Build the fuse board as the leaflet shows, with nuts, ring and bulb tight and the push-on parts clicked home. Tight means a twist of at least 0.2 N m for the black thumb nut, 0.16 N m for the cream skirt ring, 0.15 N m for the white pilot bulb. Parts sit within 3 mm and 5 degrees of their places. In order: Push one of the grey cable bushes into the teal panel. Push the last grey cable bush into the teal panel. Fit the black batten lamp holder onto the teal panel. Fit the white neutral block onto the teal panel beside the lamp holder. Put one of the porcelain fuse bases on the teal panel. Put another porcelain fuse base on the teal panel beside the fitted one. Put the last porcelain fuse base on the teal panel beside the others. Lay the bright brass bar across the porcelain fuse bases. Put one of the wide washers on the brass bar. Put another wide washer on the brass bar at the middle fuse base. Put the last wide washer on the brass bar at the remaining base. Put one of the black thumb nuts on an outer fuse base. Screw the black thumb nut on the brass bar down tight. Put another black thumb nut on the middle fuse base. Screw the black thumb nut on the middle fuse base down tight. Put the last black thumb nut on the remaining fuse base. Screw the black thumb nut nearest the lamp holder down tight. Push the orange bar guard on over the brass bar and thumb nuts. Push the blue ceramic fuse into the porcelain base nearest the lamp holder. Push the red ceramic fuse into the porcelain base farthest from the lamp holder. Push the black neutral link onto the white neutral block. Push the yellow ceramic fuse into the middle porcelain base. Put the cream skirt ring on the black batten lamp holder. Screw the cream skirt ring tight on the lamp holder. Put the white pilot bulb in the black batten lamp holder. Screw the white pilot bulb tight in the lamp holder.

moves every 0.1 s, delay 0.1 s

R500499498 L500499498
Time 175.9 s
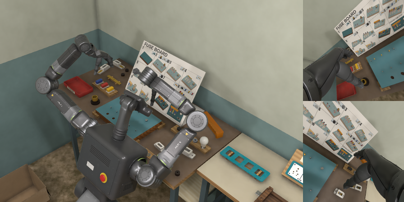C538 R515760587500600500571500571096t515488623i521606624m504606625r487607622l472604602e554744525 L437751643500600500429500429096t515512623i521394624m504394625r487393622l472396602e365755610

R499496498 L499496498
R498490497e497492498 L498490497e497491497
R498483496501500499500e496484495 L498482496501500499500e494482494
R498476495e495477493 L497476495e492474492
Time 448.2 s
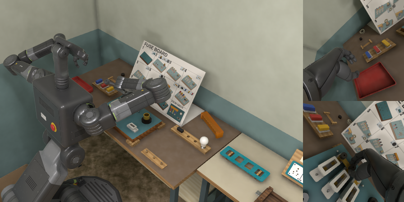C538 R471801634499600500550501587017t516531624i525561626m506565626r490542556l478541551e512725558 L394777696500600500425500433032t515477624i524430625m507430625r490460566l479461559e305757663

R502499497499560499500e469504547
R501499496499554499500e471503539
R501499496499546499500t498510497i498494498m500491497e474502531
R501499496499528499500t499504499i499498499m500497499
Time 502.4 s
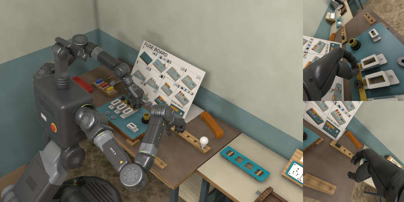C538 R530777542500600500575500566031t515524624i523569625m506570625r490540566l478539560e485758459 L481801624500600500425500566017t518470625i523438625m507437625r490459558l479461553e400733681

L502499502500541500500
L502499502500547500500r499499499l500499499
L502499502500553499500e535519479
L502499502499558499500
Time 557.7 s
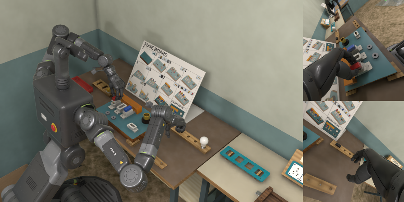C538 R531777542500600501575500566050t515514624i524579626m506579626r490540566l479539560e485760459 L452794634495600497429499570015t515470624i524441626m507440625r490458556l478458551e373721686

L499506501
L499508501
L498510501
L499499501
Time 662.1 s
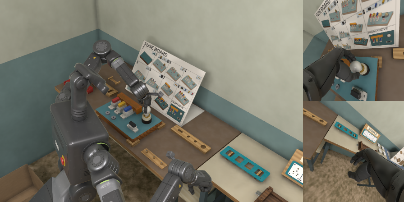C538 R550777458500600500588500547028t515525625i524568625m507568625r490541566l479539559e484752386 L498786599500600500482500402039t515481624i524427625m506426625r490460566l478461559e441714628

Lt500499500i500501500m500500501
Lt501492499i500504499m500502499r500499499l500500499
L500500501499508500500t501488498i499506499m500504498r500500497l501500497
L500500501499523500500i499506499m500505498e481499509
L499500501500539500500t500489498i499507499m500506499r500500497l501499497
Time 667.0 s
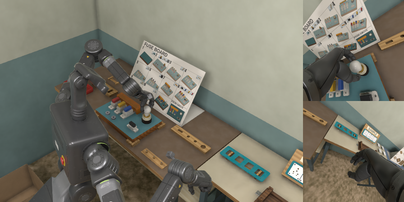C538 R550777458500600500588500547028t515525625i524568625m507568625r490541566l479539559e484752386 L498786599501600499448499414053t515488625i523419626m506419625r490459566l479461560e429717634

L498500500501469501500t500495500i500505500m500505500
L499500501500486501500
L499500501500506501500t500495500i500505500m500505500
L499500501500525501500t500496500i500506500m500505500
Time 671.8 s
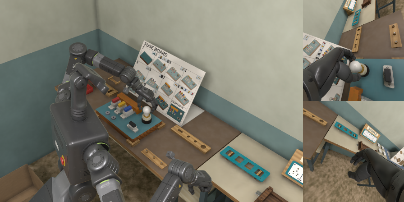C538 R549777458500600500588500547028t515525625i524568625m507568625r490541566l479539559e484752386 L497787599499600500401499517053t515488625i524420625m506419626r490460566l478461559e406725641

L500500501500457499500
L500500500500454500500e533483492
L501499500500449500500
L501499500500446501500
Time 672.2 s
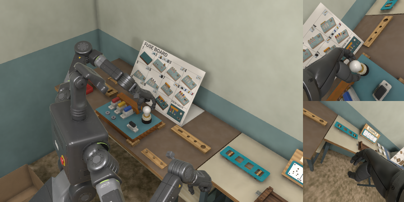C538 R549777458500600500588500547028t515525625i524568625m507568625r490541566l479539559e484752386 L497787599500600499410499456053t515488625i524420625m506419626r490460566l478461559e413722640

L500500500500444501500e557484478
L499500501501448501500
L499499500501454501500t500499500i500501500m500502500e543491478
L499500500500469501500t500495500i500505500m500505500
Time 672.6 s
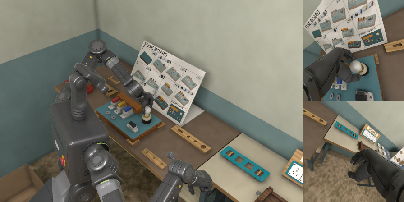C538 R550777458500600500588500547028t515525625i524568625m507568625r490541566l479539559e484752386 L498787599501600500464500407053t515488625i524420625m506419626r490460566l478461559e434716632

Lm500506500
L498500501500498501500t500495500i500505500m500506500
Lt500495500i500505500m500506500
L499499500500501500500t500496500i500505500m500501500
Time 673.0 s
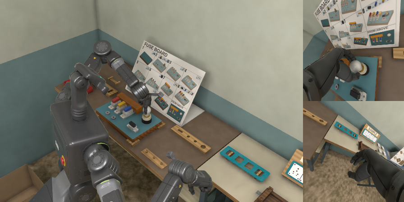C538 R550777458500600500588500547028t515525625i524568625m507568625r490541566l479539559e484752386 L498787599500600500482500402042t515482625i524425625m506425626r490460566l478461559e441715628

Lt500495500i499500500
L500501500500509500500t500495500i500499500
L499502500500521500500t500498500
L499504501499533500500t500493498i500507499m500506498r500500499
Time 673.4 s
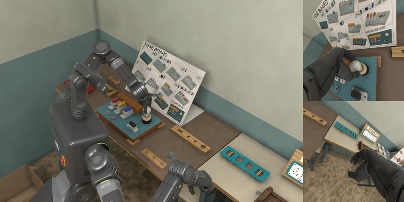C538 R550777458500600500588500547028t515525625i524568625m507568625r490541566l479539559e484752386 L498787599500600500478500402038t515478625i524425626m506425626r490460566l478461559e440715629

L499505502499541500500t501482495i499513497m500512496r500500497l501499498e463508518
L499505501500546500500t502472491i498517496m500516495e457511519
L499504500500547500500i498515497m500514496r500500497l501499497e455513517
L499504501499546500500i498514497r500500497e454515515
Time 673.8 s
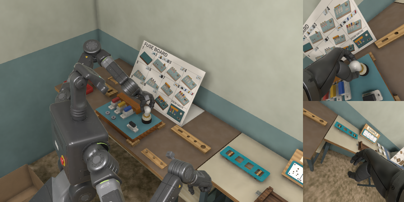C538 R549777458500600500588500547028t515525625i524568625m507568625r490541566l479539559e484752386 L498788599500600500425500434035t515477624i524428625m506427625r490460563l479461557e426718635

L499504501499547500500r500500497l500500498
L499504501499546499500t503472491r500500497l500500498
L500504501499543499500
L500504501500539499500r500499497l500499498
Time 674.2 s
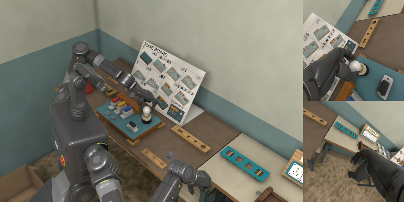C538 R549777458500600500588500547028t515525625i524568625m507568625r490541566l479539559e484752386 L497788599500600500400500492035t514477624i524427625m506427625r490460560l479460554e410724640

L501504501500536499500
L501503501499528499500t504473492r500499498l500499498e498506501
L501503500499515500500
L501503500499505500500
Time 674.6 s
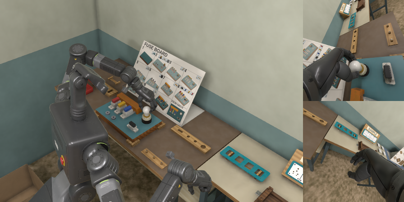C538 R549777458500600500588500547028t515525625i524568625m507568625r490541566l479539559e484752386 L497788600500600500406500535035t515478624i524428625m506427625r490459557l478459552e406727641

Lr499499499l500499499
hold
L501503500499501499500
L501503500499507500500
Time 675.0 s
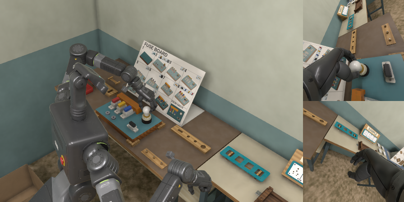C538 R549777458500600500588500547028t515525625i524568625m507568625r490541566l479539559e484752386 L497788600500600500407500537035t516478624i524428625m506428625r490458556l478458551e406727641

L501504500500515500500
L501503500500522500500
L501503500499527499500
L501503499499526499500
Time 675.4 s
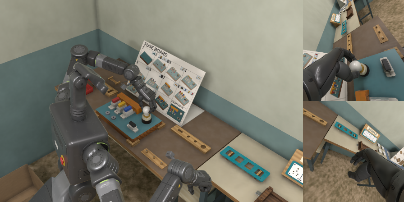C538 R549777458500600500588500547028t515525625i524568625m507568625r490541566l479539559e484752386 L498788600499600501418499557035t516478624i524428625m506428625r490458556l478458551e407729642

L501503499499522500500
L501503499499514500500e509502501
hold
L500503499t501472491m500512496r500499499
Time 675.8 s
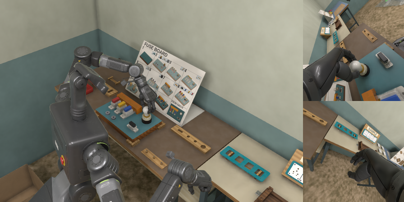C538 R549777458500600500588500547028t515525625i524568625m507568625r490541566l479539559e484752386 L498788600500600501435499576035t516478624i524428625m506428625r490458556l478458551e411731642

hold
hold
L500503499499509500500
L500503499499517500500
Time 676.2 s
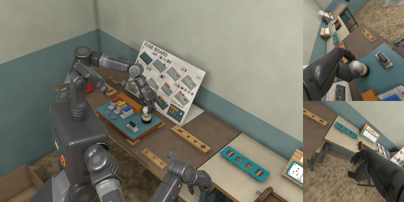C538 R549777458500600500588500547028t515525625i524568625m507568625r490541566l479539559e484752386 L498788600500600501437499577035t516478624i524428625m506428625r490457556l478458551e411731642

L501503499499524500500
L501503499499527500500
L501503499499527500500e523505497
L500503499499522500500
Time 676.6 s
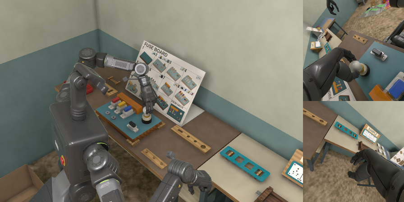C538 R549777458500600500588500547028t515525625i524568625m507568625r490541566l479539559e484752386 L498788600500600501461499592035t516478624i524428625m506428625r490457556l478458551e417733641

L500503498499514500500
hold
hold
L500503499
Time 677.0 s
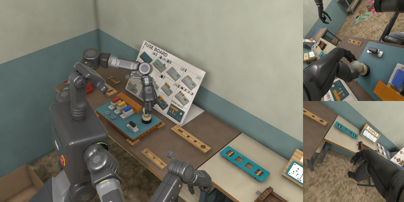C538 R549777458500600500588500547028t515525625i524568625m507568625r490541566l479539559e484752386 L498788600500600501481499598035t516478624i524428625m506428625r490457556l478458551e422734641

hold
L500503499499506500500
L500503499499517500500
L500503498499526501500e524503494
L500503498499529501500
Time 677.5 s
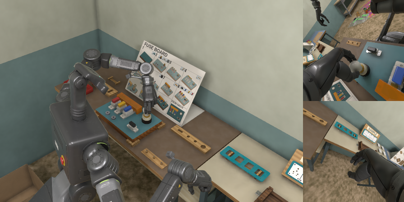C538 R549777458500600500588500547028t515525625i524568625m507568625r490541566l479539559e484752386 L498788600501600501491500600035t516478624i524428625m506428625r490457556l478458551e425734640

L500503498499524500500
hold
L500503498499504500500
Lt500472492
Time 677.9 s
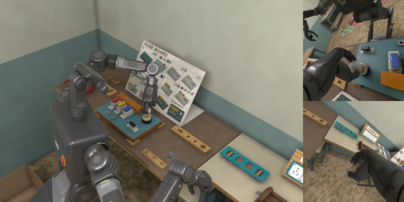C538 R550777458500600500588500547028t515525625i524568625m507568625r490541566l479539559e484752386 L498788600501600500521500598035t516478624i524428625m506428625r490457556l478458551e432735638

hold
L500503498499502501500
L500503498499509501500e510498496
L500503498499517500500
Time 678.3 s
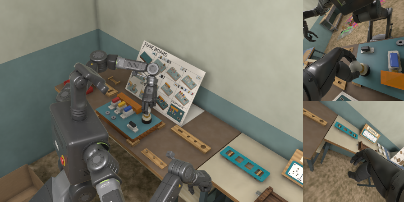C538 R549777458500600500588500547028t515525625i524568625m507568625r490541566l479539559e484752386 L498788600500600500523500597035t516478624i524428625m506428625r490457556l478458551e433735638

L500503498500524500500
L500503498500528500500
L500503498499527501500
L500503498499523501500e517501491
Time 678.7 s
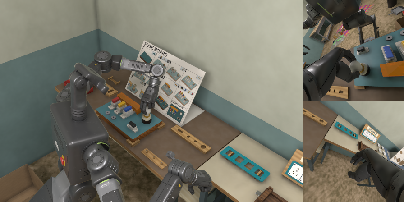C538 R549777458500600500588500547028t515525625i524568625m507568625r490541566l479539559e484752386 L498788600501600501551499586035t516478624i524428625m506428625r490457556l478458551e440735635

L500503498499514501500
L500503498500506500500
hold
hold
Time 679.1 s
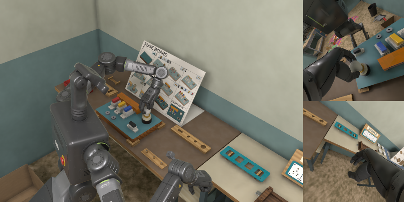C538 R550777458500600500588500547028t515525625i524568625m507568625r490541566l479539559e484752386 L498788600500600500568500574035t516478624i524428625m506429625r490457556l478458551e444734632

L500500498499501500500t499478495i499510498m500508498
L501498498t500493499i500503500m500503500
Lt500501500i500499500m500499500
Lt500501500i499499500
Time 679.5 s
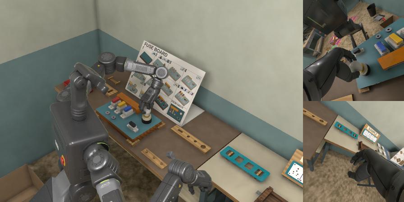C538 R550777458500600500588500547028t515525625i524568625m507568625r490541566l479539559e484752386 L498788600500600500569500573036t516479624i525428625m507428625r490457556l478458551e444734632

L500499498500499500500t499501500i499498500m500498500
Lt499502500i500498500m500497500
Lt499505500i500495500m500494500r500501501l500501501
Lt499507500i500494500m500494500r500503503l500500503
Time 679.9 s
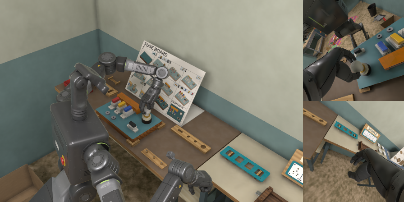C538 R550777458500600500588500547028t515525625i524568625m507568625r490541566l479539559e484752386 L499788599500600500568500573041t517482624i524426625m507426625r490457556l478458551e445734632

Lt499505500m500495500r500502506l500501504
L499499501500495500500t499502500r500501504l501503504
L499498501500482500500i500499500r500500503l501502505
L498498501500467500500r500499504e476498512
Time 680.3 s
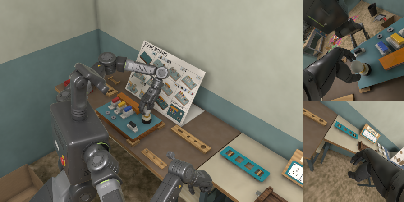C538 R550777458500600500588500547028t515525625i524568625m507568625r490541566l479539559e484752386 L499788599500600500566500575053t515488624i524420625m507420625r490460561l478460555e444734632

L498498501499454500500
L498499501499447500500r500500502l500500502e455497517
L499499501499445500500r500500502
L499498501500444500500
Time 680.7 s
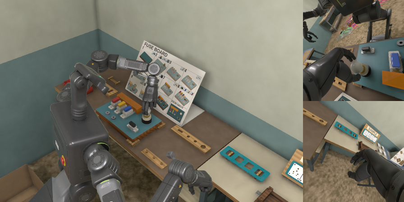C538 R550777458500600500588500547028t515525625i524568625m507568625r490541566l479539559e484752386 L498787599499600500514500599053t515488624i524420625m507419625r490459565l478461559e431734638

L499499501500444500500r500500501e452493509
L499499500500446499500l501500500
L499499500500452499500e467483500
L499498500500458499500
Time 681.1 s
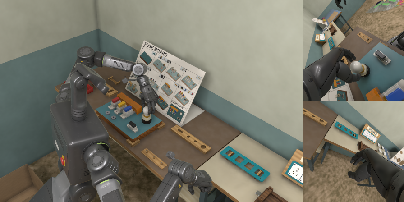C538 R549777458500600500588500547028t515525625i524568625m507568625r490541566l479539559e484752386 L498788599499600500439499580053t515488624i524420625m507419625r490459566l478461560e413731642

L500498500500461499500e485479496
L500500499499462500500
L499499499499464500500e498497499
L499500500500463500500e503507502
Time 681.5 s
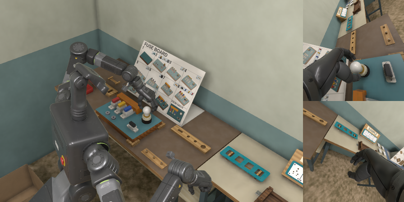C538 R549777458500600500588500547028t515525625i524568625m507568625r490541566l479539559e484752386 L498787599500600500406500534053t515488624i524420625m507419625r490460566l479461560e406723640

L500500502500460500500
L501499501500457500500
L501499500500453500500
L500500500501448501500e546483489
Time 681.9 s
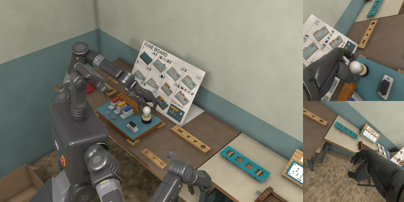C538 R549777458500600500588500547028t515525625i524568625m507568625r490541566l479539559e484752386 L498787599500600499402500479053t515488624i524420625m507419625r490460566l479461560e411724640

L500500500501445501500e555480482
L500499500501444501500
L500499500501448501500e551487477
L499499500500455501500t500499500i500501500m500501500
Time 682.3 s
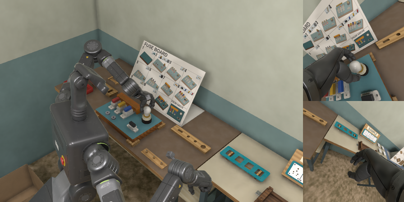C538 R550777458500600500588500547028t515525625i524568625m507568625r490541566l479539559e484752386 L498787599500600499442499418053t515488624i524420625m507419625r490460566l479461560e430717634

L499500501500470501500t500495500i500505500m500505500
hold
Lt500495500i500505500m500505500
L498500500500502500500t500496500i500505500m500505500
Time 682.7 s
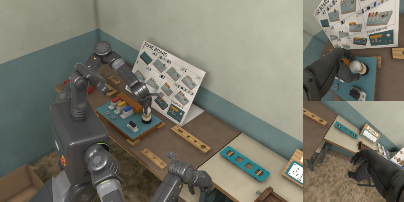C538 R550777458500600500588500547028t515525625i524568625m507568625r490541566l479539559e484752386 L498787599500600500482500402048t515485624i524423625m507422625r490460566l479461560e441716628

L499500500500501500500t500496500i500505500m500502500
Lt500496500i500501500m500499500
L499501500500505500500t500496500i500499500
L499502500500514500500t500496500
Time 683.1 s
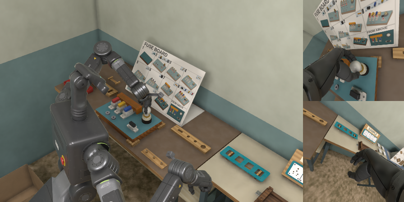C538 R550777458500600500588500547028t515525625i524568625m507568625r490541566l479539559e484752386 L498787599500600500482500402039t515479625i524426626m507425625r490460566l479461560e441716628

L499503500500522500500t500496500e483500509
L499504501500527500500t500494499i499506499m500504499l500500499
L499503501500527500500t500483496i499511498m499510498r500500497l500500497
L499502501499525500500t501473492i498516497m499515496
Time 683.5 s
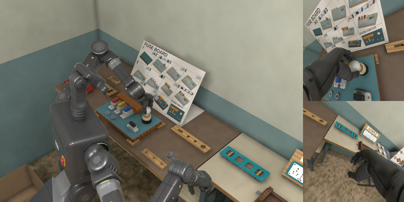C538 R550777458500600500588500547028t515525625i524568625m507568625r490541566l479539559e484752386 L498788599500600500456500410038t516477625i524425626m507423625r490460566l479461560e435716631

L499502501499517500500t501472491r500500497l501500497
Lt500472491i498515497m501514496r500500497l501499497
L499502501500502500500
Lt498472491i499515496r500500497l500500498
